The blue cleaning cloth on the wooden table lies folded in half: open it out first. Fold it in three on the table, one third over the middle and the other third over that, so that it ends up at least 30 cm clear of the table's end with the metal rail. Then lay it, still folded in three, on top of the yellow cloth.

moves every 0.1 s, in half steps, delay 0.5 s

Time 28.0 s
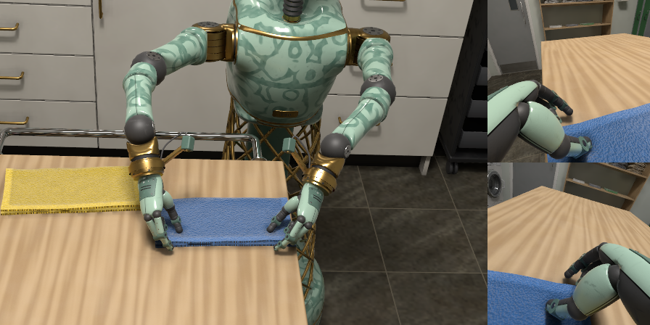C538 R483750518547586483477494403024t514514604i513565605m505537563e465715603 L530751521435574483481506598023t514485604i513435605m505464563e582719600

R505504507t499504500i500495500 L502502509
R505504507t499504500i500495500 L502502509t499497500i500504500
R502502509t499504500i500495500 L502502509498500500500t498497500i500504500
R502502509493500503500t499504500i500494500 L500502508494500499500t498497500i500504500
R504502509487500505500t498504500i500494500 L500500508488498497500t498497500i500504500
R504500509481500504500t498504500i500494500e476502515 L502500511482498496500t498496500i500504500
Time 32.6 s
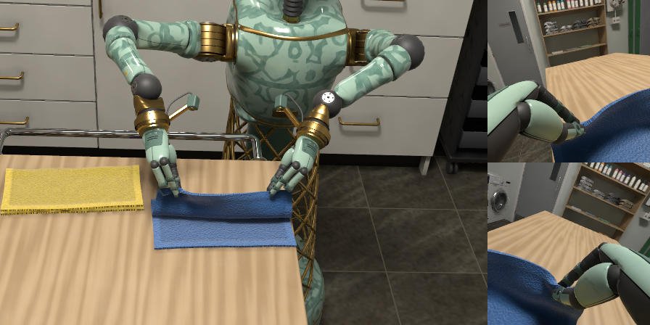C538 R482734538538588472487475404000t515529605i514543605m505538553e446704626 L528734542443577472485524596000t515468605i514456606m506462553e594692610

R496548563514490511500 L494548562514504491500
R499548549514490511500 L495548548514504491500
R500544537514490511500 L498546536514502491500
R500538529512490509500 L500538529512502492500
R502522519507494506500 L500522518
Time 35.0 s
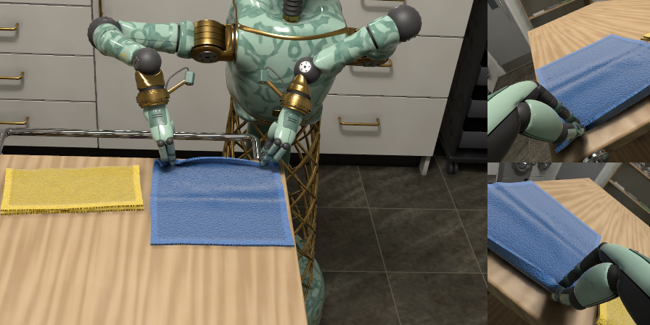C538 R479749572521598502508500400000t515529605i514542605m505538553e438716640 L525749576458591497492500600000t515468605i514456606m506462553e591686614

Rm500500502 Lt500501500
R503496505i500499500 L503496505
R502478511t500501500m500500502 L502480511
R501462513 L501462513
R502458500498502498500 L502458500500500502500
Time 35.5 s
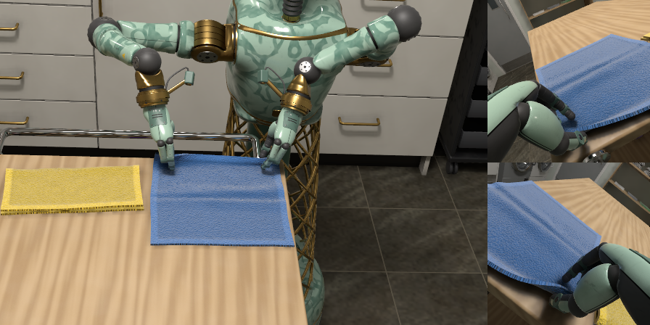C538 R479749572521598502508500400015t513520605i513559605m505537560e438716640 L525749576458591497492500600014t513479604i513441605m506464561e591686614

R504462480499506496500 L505464479499498504500
R508480448500508492500 L508482448498496508500
R509496422500510490500e528458449 L509496422498496510500
R510502410500512490500e535468438 L510502410498494510500
R511504408498512489500 L511502408497494512500
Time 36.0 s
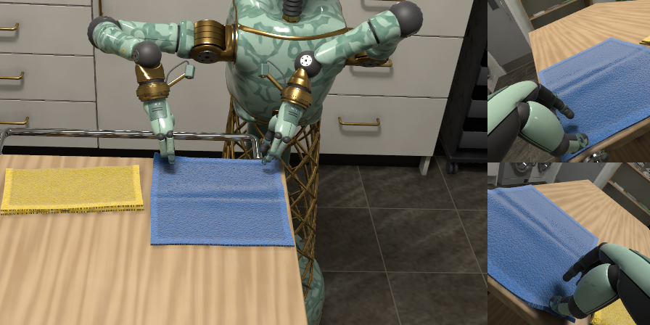C538 R479743573521598502508500400015t513520604i513559605m505536562e438714640 L525743578458591496491500600015t513480604i512441605m506464562e593683617

R510502410497512487500 L512502410497494512500
R510500412497512487500 L512502412495494511500
R509500414498512489500 L509500414495494511500
R508502418498512491500 L508502420498494510500
R509510432497508493500 L506510436498496508500
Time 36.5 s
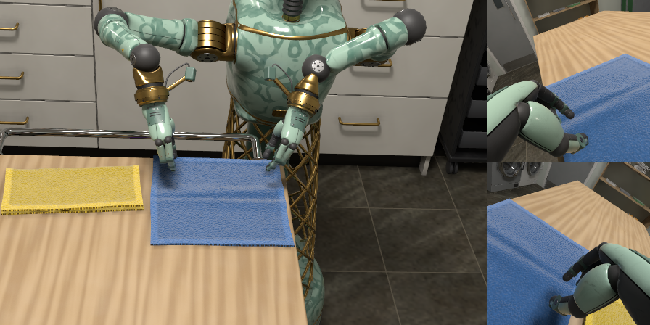C538 R481740554529596500499501400014t513521604i513559605m505536562e446704627 L527740559451587494487500599015t513480604i512441605m506464562e593691611

R507520450497506495500 L507518452497496503500
R506526466 L506524466498498502500
R505524479 L503526478
R504514491 L502516492
L503504503
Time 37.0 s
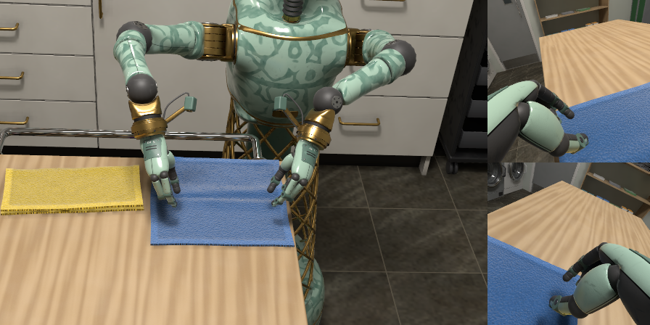C538 R483740532538592497490501401014t513521604i513559605m505536562e459704611 L529740536444582491483499599015t513480604i512441605m506464562e589702604

hold
hold
hold
R502504509 L502502509
R500514510500498500500 L499514504499498504500
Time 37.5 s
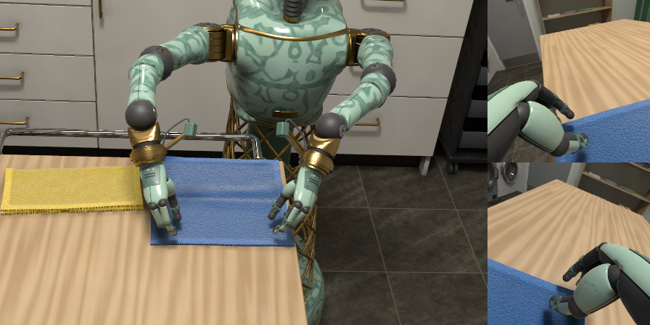C538 R484745521540591495487500401014t513521604i513559605m505536562e469710602 L529746525442581490482500598015t513480604i512441605m506464562e581712601

R495522513500496500500 L498524502499496506500
R495520511 L499522504499498506500
R500516510 L501516506
R504514511 L503512507
R504510509 L504512509
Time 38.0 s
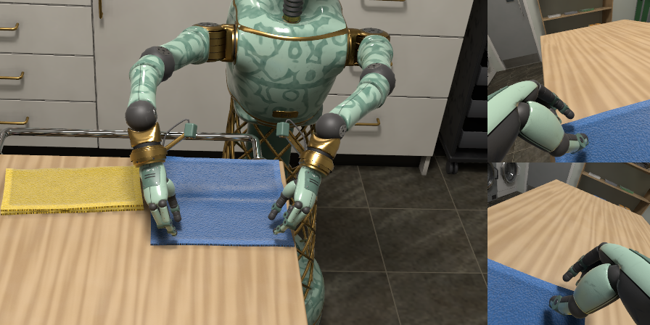C538 R483746521540591495487500401014t513521604i513559605m505536562e469711602 L529746525442581489481500598015t513480604i512441605m506464562e581713601

Lt500499500
Rt500499500 Lt500494499i501505499
Lt500490498i501510498m500500497
Lt501488497i502512497
R503504507 Lt500491498i501508498
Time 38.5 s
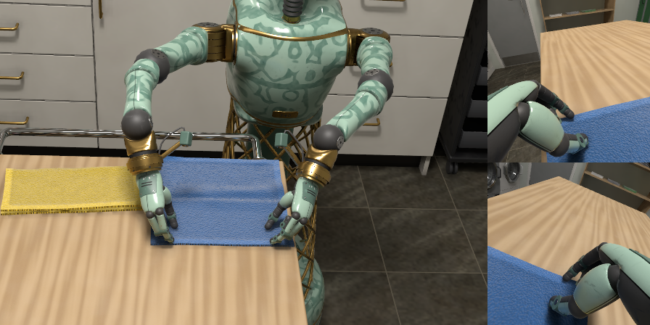C538 R482751522541591495489500401014t513521604i513559605m505536562e466713603 L528751524440579488480500598015t513480604i512441605m506464562e580716601

Lt499497500i500502500m500500497
Rt499498501i499500500 Lt499501501i499498501
Rt499501501i499497500 Lm500500497
R505504507t499504500i499495500 Lt500496499i501504499
R504504509t499505500i500495500 L502502509t500490497i501510497m500499498
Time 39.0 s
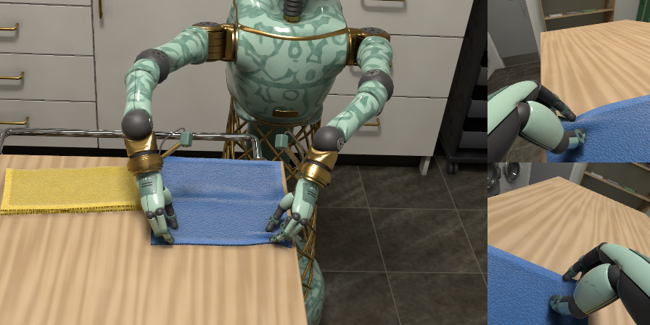C538 R482751522541591495489500401014t513521604i513558605m505536562e467713603 L528752525440579488480500598002t514471602i514450603m506464559e580716601

R504504511t500506500i501494500 L502502511m500499498
R503504513t500505500i501494500 L501500513t500491497i501509497
R503504513t500505500i501494500 L501500513t500490497m500499498
R506504512t499505500i500494500 L501500513i502509497
R506502512t499505500i500493500 L501500513
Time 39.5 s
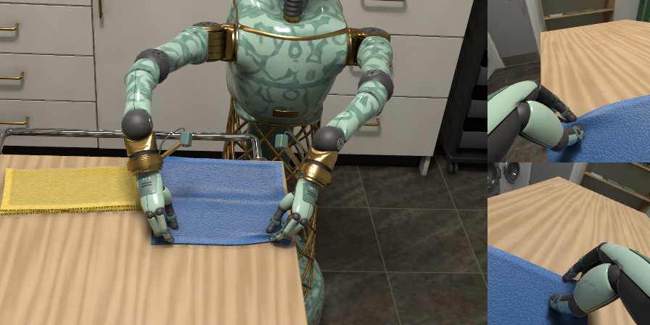C538 R482751522541591495489500401011t513522605i512556606m505536562e466713603 L528752525440579488480500598000t514469603i514451603m506464556e581716601

R504504511t499506499i500492499 L500500510t501490496i502510496
R502504511t500506500i501497499 L500500508i501511496
Rt500506500i500499499 L502500509
R503504507t500506500 L502500509
Rt499508499 Lt501489496
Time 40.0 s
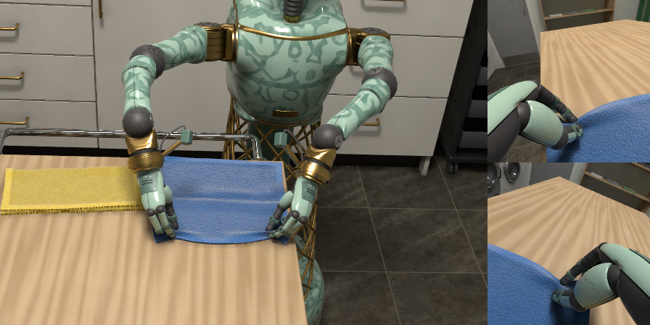C538 R482751524541591495489499401002t513529605i513551606m505536562e464711605 L528752526440579488480500598000t514467603i514453603m506462553e582714601

Rt500508497i502490497
Rt501514495i503483495m500500498
Rt501520492i504477492m500500497 Li502511496
Rt501521492
Ri503479491m500500497 Lt501488496
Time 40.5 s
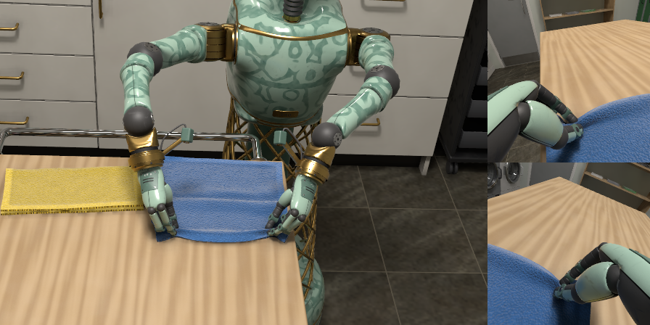C538 R483751525541591495489500401000t513534606i513550606m505536562e463711606 L528751527440579488480500598000t514467603i514453604m506462553e583713601

Rm500500497 L503502507
L502502509i502511496
Ri503479491m500500497
Li502512495
Rm500500497 Lt500487495
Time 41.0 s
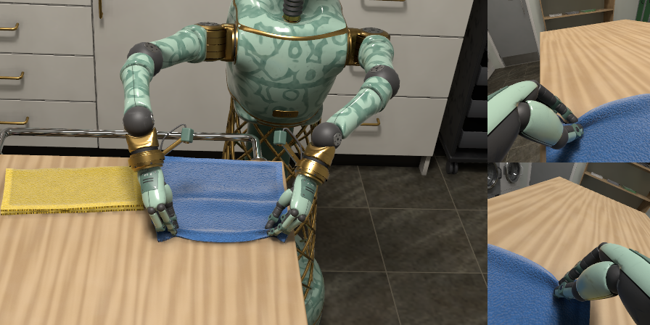C538 R483751525541591495489500401000t513534606i513547607m505537560e463711606 L528751527440579488480500598000t514468603i514453604m506462553e583713601

R503498507 L503494507498498498500
R502482509494500501500 L503478507495498493500
R500468516489500502500m500501498 L501464515490498490500
R501460533487502501500e466484531 L498458534489498485500
R499462549485502501500 L499462551489498485500
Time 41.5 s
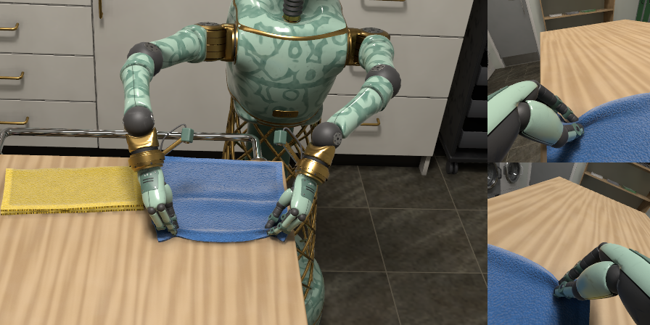C538 R483751525541591495489500401000t514535606i514548607m505537555e463711606 L528752528440579488480500598000t514467603i515453604m506462553e584713601

R499474559485500501500 L499476559489498485500
R498492561487500501500 L501492560489498485500
R499508557488500499500 L501508558491498486500
R500518553488500499500 L500520553493498486500
R502526548489500502500 L500526547493496486500
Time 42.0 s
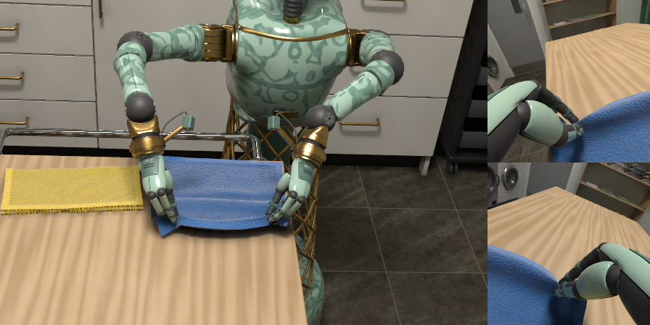C538 R482743530540591486488490401000t513535606i514547607m505538553e455706614 L527743533449584480478510597000t514467603i515453604m506462553e585701605

R502526537492500500500 L500524537494498490500
R501514521 L502514519497500495500
hold
R503502503500500502500 L503502503
hold
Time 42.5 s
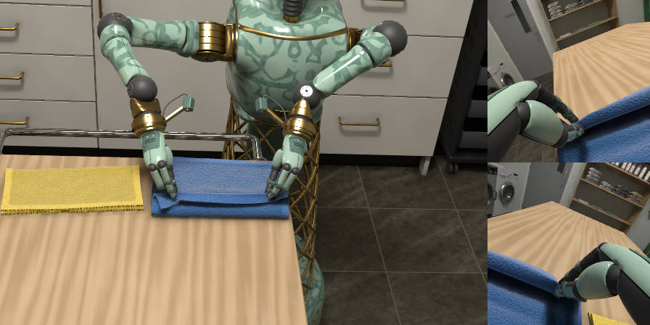C538 R481745544539588474488477403000t513535606i514547607m505538553e444707629 L527745547462588471478522595000t514467603i515453604m506462553e584692610

hold
hold
hold
R503498505 L502498502
hold
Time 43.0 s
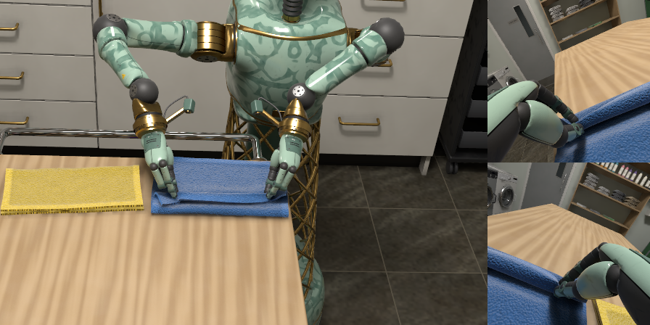C538 R481747546539588473488475404000t513535606i514547606m505538553e442709631 L527747549463588470479524595000t514467603i515453604m506462553e583691610

L502500502
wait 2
Lt500488495
Rt501515494i503484494m500500502 Lt500492497i501509497m500501501
Rt500500498i501497498m500498503 Lt499502500i499499500m500501505
Rt499488499i498509499m500499509 Lt498511501i498491501m499500507
Rt497486499i497512499 Lt498513501i498489501m500501505
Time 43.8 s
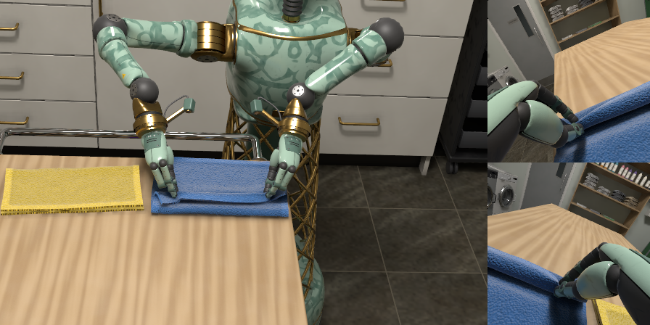C538 R481747547539588473488476404000t513535606i514547607m505538553e442709631 L527747549463588470479524595000t514467603i515453604m506462553e583691610

Rt498485499i497513499 Lt499512501i499489501m500500502
Rt499492499i498506499 Lt500506500i500495500m500500502
Rt500497500i499501500m500500501 Lt500502500
hold
R500494516510496500500t500501500 L502494517510504502500m500500502
R499488533523490499500 L501488533521510505500
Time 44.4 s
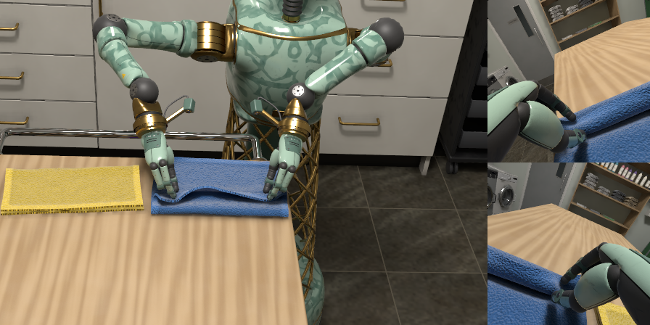C538 R481747547539588473488476404012t513523605i513557605m505536561e442709631 L527747549463588470479524595013t512478604i513443605m506463559e583691610

R501480541523488497500 L501480539521512505500
R503474542519490498500 L501474539518510504500
R501472541511492505500 L501474541512508501500
R500474543508494512500 L500476543508506500500
R502484548508492520500 L500486547508508502500
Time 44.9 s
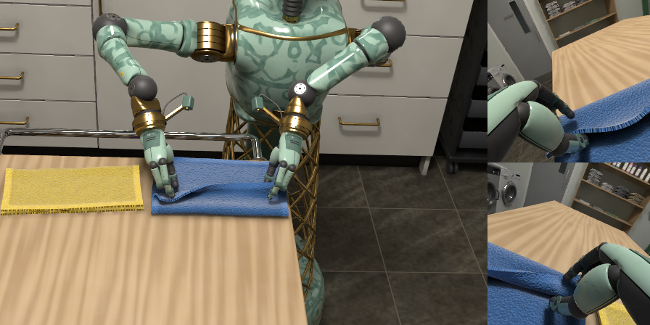C538 R481746550540590482491484402015t512520604i512558605m506536562e442709632 L527746553461589478482516597016t512480604i513441605m505463562e585690611

R505496552508490527500 L498498553508510502500
R503506552507492524500e494512509 L499508551508508502500
R502514548504494517500e490528510 L500516547506506501500
R501524541504496509500 L499524541
R500526535 L498528534500502500500
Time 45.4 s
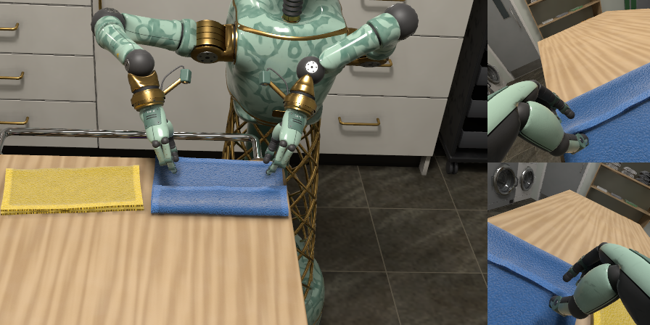C538 R480740562534594495500495400014t512520604i512558605m506536562e441708637 L526740564458591492490504599016t512480604i513441605m505463562e591685616

R501518523 L501520523
hold
hold
hold
R502500502 L502500502
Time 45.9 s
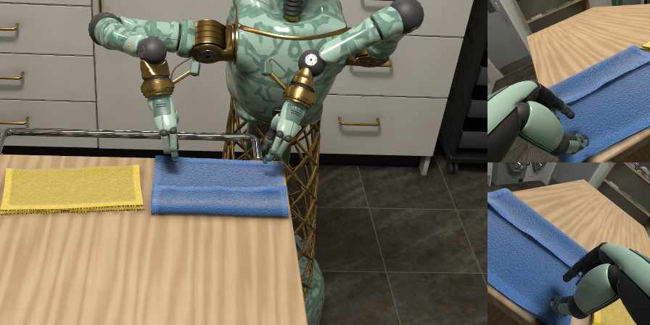C538 R480744573521598501505500400014t512520604i512558605m506536562e438713640 L526744576457590497495501600016t512480604i513441605m505463562e592683618

hold
hold
R500500502
hold
hold
R505512503500502502500 L503512497500502500500
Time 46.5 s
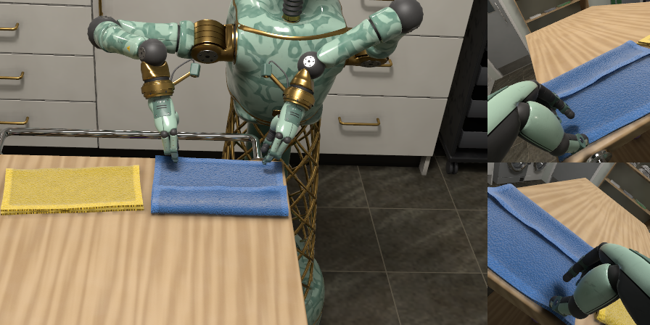C538 R480746575521598501505500400014t512520604i512558605m506536562e438716641 L526746577457590497495500600016t512480604i513441605m505463562e592683618

R507522504500504502500 L504524493500506500500
R507520504500504500500 L503522495
R505516503 L504516499
R503512503 L503514503500500500500
R502510502 L501512504
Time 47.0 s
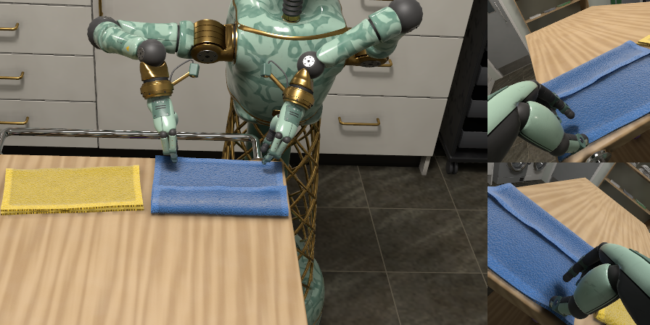C538 R480746575521598501505500400014t512520604i512558605m506536562e438717641 L526746577457590497495500600016t512480604i513441605m505463562e592684617

hold
L502504502
R502504502 Lt500497500i500502500
Lt500493499i500506499m500500498
Rt500503501i500495500 Lt501489498i501511498m500500497
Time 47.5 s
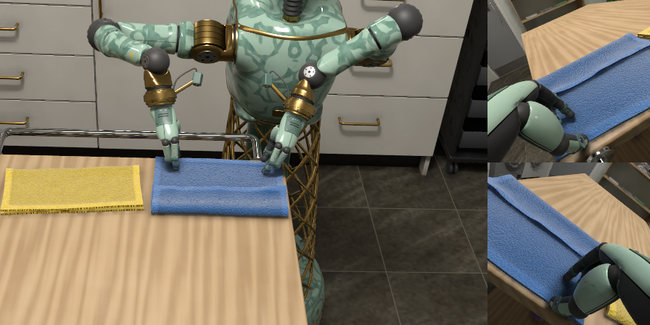C538 R481751575521598500502500400014t512520604i512558605m506536562e437718642 L526751576458591499498500600015t512480604i513441605m505463562e592686615

R502504500i500494500 L500502498t501485496i502515496
R500502498t500504500 L501502496t501487496i502513496m500500497
R501504496t500506500i501493500 L501502496t500490497i501509497
R501504496t500507500i501494500 L503500497i501507498m500500497
R501502496i501494500 L503500497t500492497i501508497
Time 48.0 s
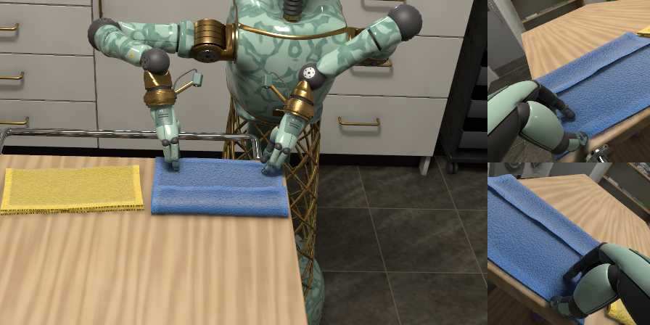C538 R481751575521598500502500400014t512521604i512558606m506536562e437718642 L526751576457590499498500600008t514475604i513445604m505463560e592686614

R503504495t500506500i501493500 L501500494t500491497m500500497
R503504497t500507499i501493499 L501500494i501509497
R502502498t500507499i501493499 L503500497t500490497m500500498
R500504498t499508499i501493498 L502502498m500500498
R500502498t499502499 Li501510496m500499498
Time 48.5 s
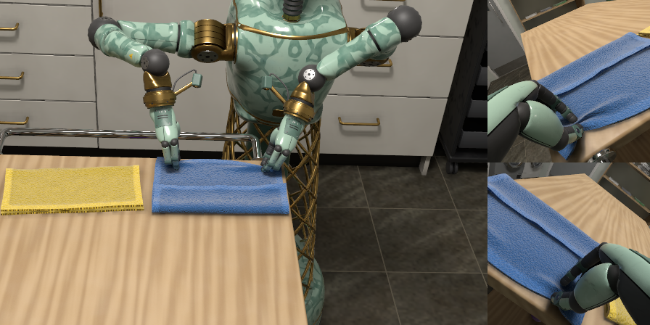C538 R481751574521598500502500400004t513527605i513550606m506536562e438717641 L526751575458591499498500600000t514468602i515453603m506463556e591687614

Rt499505499i500496499 L502500500t500489496
Rt500511497i502490497m500500499 Li501511496
Rt501518494i503485494m500500497
Rt501521492i503481492
Rt501521492m500500497 Lt501488496i502511496
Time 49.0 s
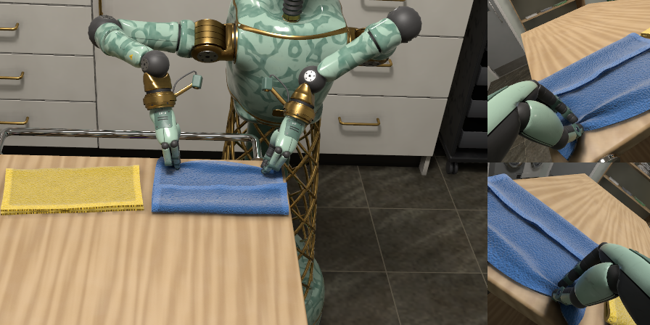C538 R481751573521598501502500400000t514530606i514545606m506536562e438715640 L526751574457590499498500600000t514467603i514453604m506463553e591687614

Rm500500497
hold
R502500500m500500497 L502498500i502512495
R502484492503502495500 L502482492504500499500
R502466484509502490500m500500497 L502464482508500500500t501488495
R500460471509500488500 L502460472510500502500
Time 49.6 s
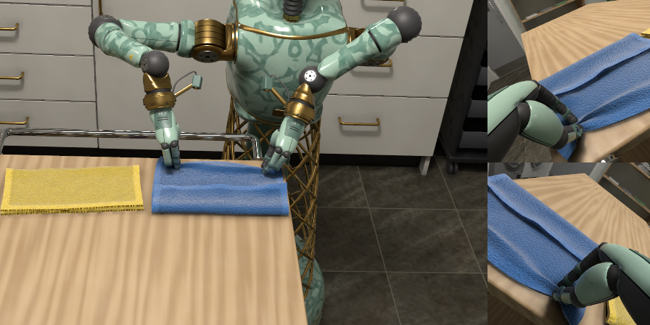C538 R481751572521598501502500400000t514530606i515543606m506537558e438715640 L526751573458591499498500600000t514467603i514453604m506462552e591687614

R501466461509500488500 L505466462508500502500
R502478453509502490500m500501499e524472458 L504476454508500500500
R501490449509502490500m500501499 L505490450508500500500
R502502447509500490500 L506504448508500500500
R501510449507500489500 L505512450506500501500
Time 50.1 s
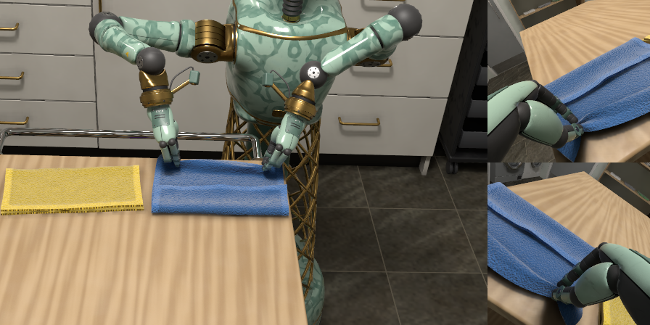C538 R481745568527596506502505400000t514530606i515543606m506537554e440710637 L526745569458590504497495600000t514467603i514453604m506462552e592686615

R500518455507502489500 L504516456506500501500
R500518463506502491500 L504518464506500499500
R502512480503502495500 L502512482504500501500
L502504498
hold
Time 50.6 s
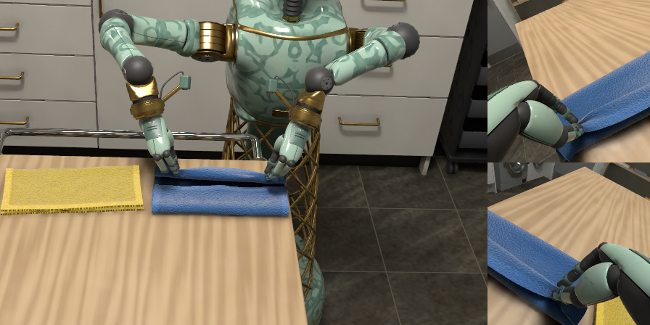C538 R481743554537592514503515401000t514530606i515543606m506538553e448704624 L527743555457590512498486599000t514467603i514453604m506462552e590695608

hold
L503500503
hold
hold
hold
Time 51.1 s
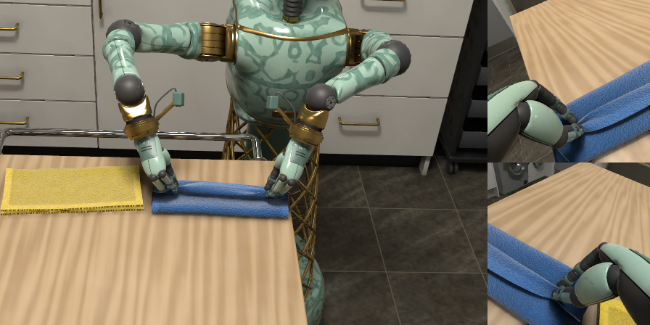C538 R481746548542589517502517402000t514530606i515543606m506538553e451705619 L527746549457589515498482598000t514467603i514453604m506462552e587700605

hold
Rt500516495i501487495 Lt501490496i502509496m500500501
Rt499494501i499510502m500499504 Lt500502500i500499500m500502503
R503500503t499469500i499537501m500500505 Lt499514501i499487501m500501508
Rt499460497i499542499m500498507 Lt499519501i499483501m500501505
Rt500465496i500539496m500500506 Lt499517501i499484501m500500503
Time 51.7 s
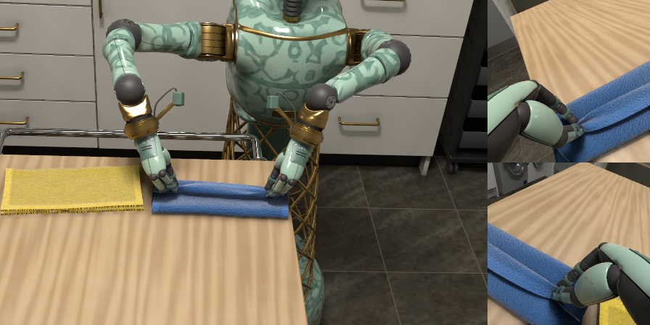C538 R481746548542589517502517402000t514530606i515543606m506538553e451705619 L527746549457589515498483598000t514467603i514453604m506462552e587700605

Rt500481496i500520495 Lm500500502
Lt500504500i500497500m500500504
hold
hold
hold
hold
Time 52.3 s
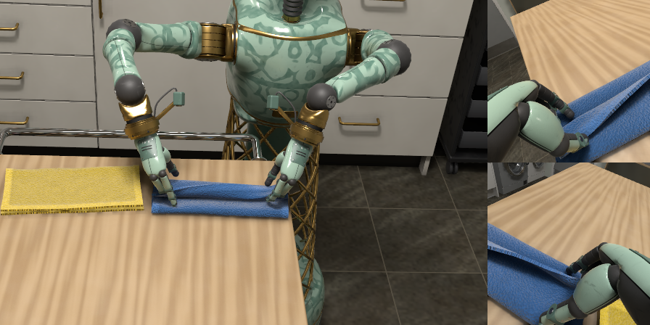C538 R481746548542589517502517402053t513494604i513583606m506536561e451705619 L527746549457589515498483598022t513484604i513437605m506464559e587700605

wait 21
R502496498492502500500 L503498497492498498500
R503492486479508501500 L504492484480492498500
R503488476471510502500 L503488478470490497500
R503484476467510501500 L503486476467490499500
R505478477476510499500 L503478478476492499500
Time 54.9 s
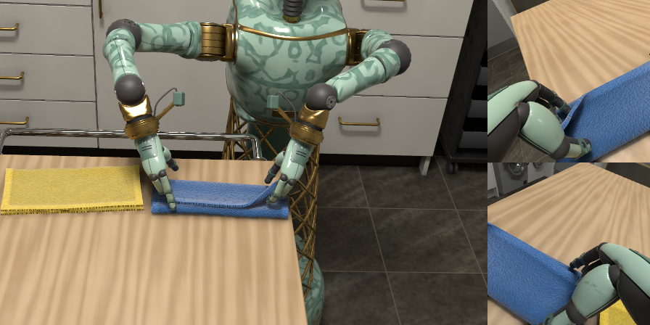C538 R481746548542589517502517402060t513489603i513586605m506537562e451705619 L527746549457589515498483598025t513486604i513435605m506464562e587700605

R509470479490506498500 L507468479
R518470492498510498500 L515468487498496502500
R532482513504522493500 L523474505502496502500
R542490534505530489500 L531478519502496500500
R544492543505532489500e504472517 L531480526502496500500
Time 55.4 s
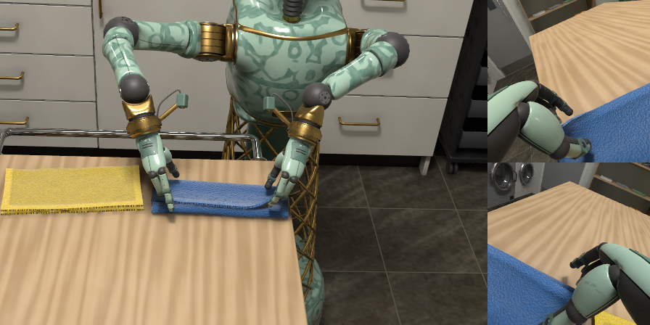C538 R481743542542591494495495400060t513489603i513587605m506537562e449705621 L527743543458591492490504599025t513486604i513435605m506464562e585696607

R544494543505532489500e510474510 L531482526502496500500
R545498539507532487500 L532484524504494501500
R545498537507532487500 L534484524504494501500
R545496539507532487500 L534482524504496501500
R544496541507532487500 L532482524502496500500
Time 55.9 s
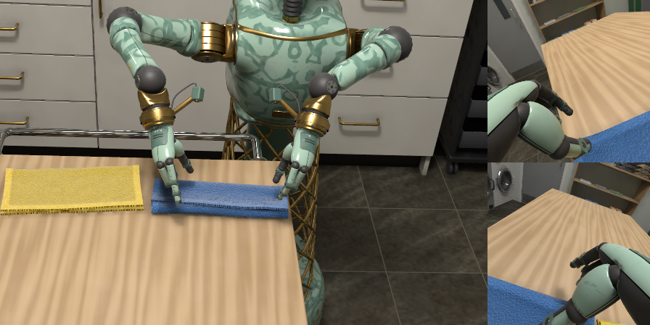C538 R489738543545588486476497403060t513489603i513587605m506537562e451697624 L532735542459590489487506599025t513486604i513435605m506464562e590692610

R545496539507532487500 L532482524502496500500
R545496539505532487500 L532482524504496499500
R545496539505532487500 L532482524504494499500
R536504533507526489500 L526494520
R524520522504516493500 L518512512
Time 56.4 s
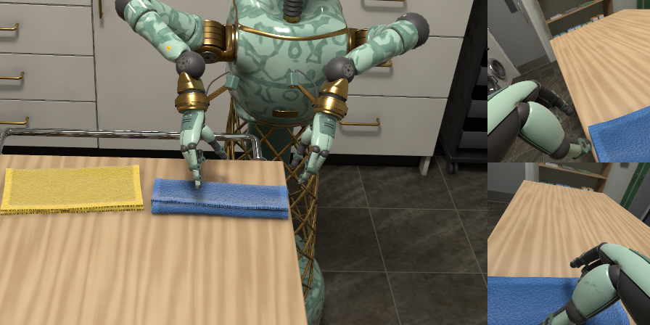C538 R501737553549584476448506415060t513489603i513587604m506537562e457688627 L541730548458590490482503598025t513486604i513435605m506464562e598688614

R512522511501508496500 L509518506
R503512505 L503512503502498500500
hold
hold
hold
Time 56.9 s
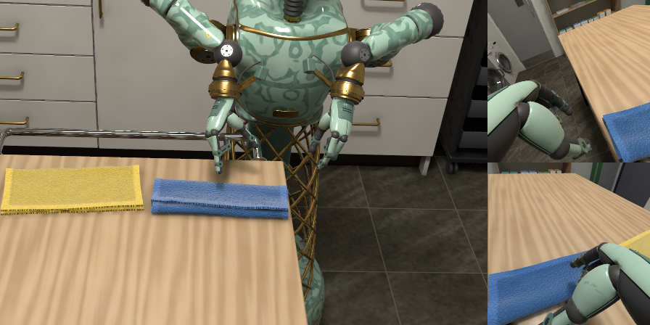C538 R512737562549580466428516433060t513489603i513587604m506537562e467681626 L549727553459591490478501598025t513486604i513435605m506464562e604686618

hold
hold
hold
hold
L501500504
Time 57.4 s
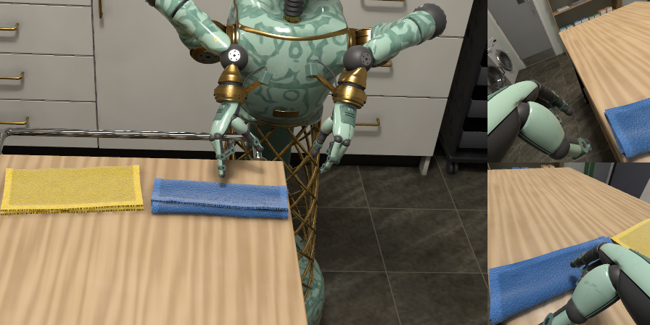C538 R512739562550580465426517435060t513489603i513588604m506537562e467681625 L549729553459591491477500597025t513486604i513435605m506464562e604686618

hold
hold
hold
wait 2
L502500502
hold
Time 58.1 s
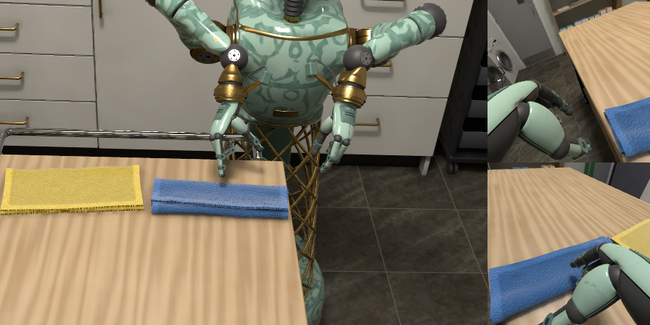C538 R512739562550580465426517434060t513489603i513588604m506537562e467681625 L549729553459591491477500597025t513486604i513435605m506464562e604686618

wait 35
R501518506500502500500e499510485
R498536508
R499536506500502500500
R499528506
R499524504
R502520502
R502510502
R500504498
R499504475498502498500
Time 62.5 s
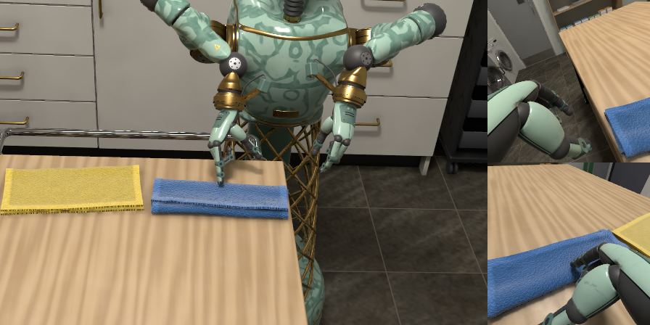C538 R512746563549580465426517435060t513489603i513588604m506537562e467683622 L549729553459591491477500597025t513486604i513435605m506464562e604686618

R501504449495502495500i499502499
R502504429494500492500
R500504418492500490500i499503499
R501504414492500490500
R501504412492500490500i498504498
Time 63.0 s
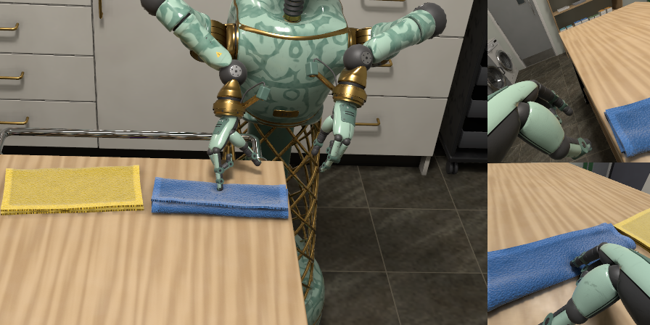C538 R512749562549579464425517436061t513489603i514588604m506537562e468684620 L550729554459591491477500597025t513486604i513435605m506464562e604686618

R501504412490500490500
R501504412490500490500
R501506412490500490500
R501506414490502490500
R501504414490502490500
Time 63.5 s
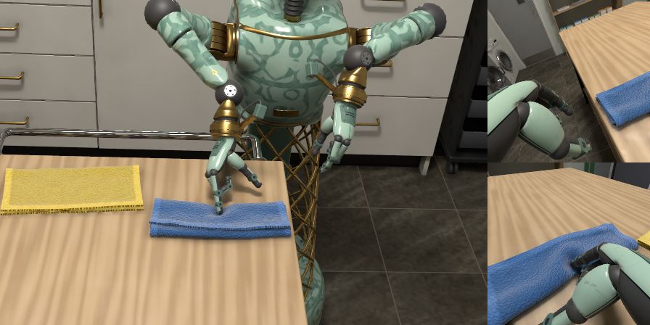C538 R512749541554573458426517435061t513489603i514589604m506537562e472691611 L550729553459591491477500597025t513486604i513435605m506464562e604686618

R503504415490500491500i498504498
R502502429492500492500
R500502447494500492500i498505498
R498500475i498505498
R498494498
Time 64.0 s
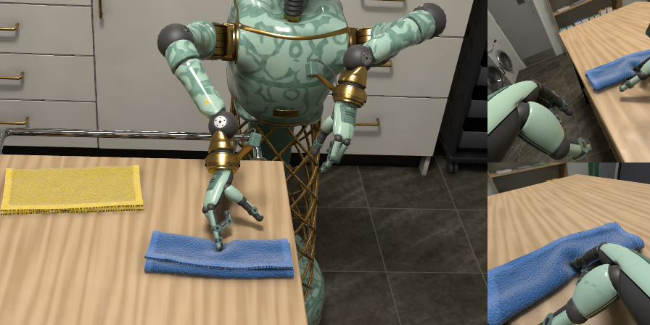C538 R512749517559564452427517434060t513489603i513588604m506537562e481703600 L550729553459591490477500597025t513486604i513435605m506464562e604686618

R499476506
R498462508
R500462510i500499500
R501470513i501497501
R501484513
